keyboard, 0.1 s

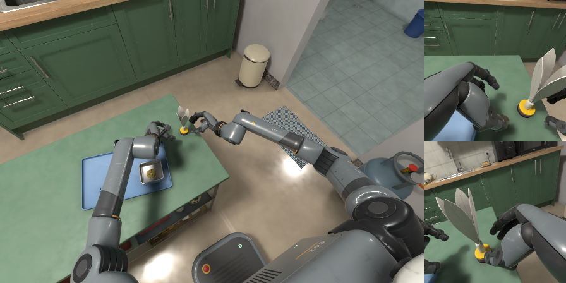R -37 776 513, -78 63 -1, -5 -5 100, 33, tips 16 22 123, 26 72 125, 6 72 125, -13 40 67. L -145 766 465, 49 79 36, 69 -10 -71, 35, tips 17 -11 124, 27 -82 125, 6 -44 75, -13 -40 67. Base. Camera 834, 6 87 49, 100 -6 0

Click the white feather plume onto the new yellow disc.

R> d17 r10 z6 thumb 0 3 0 index -1 -3 0 middle 0 -3 0 L> a8 r7 s6
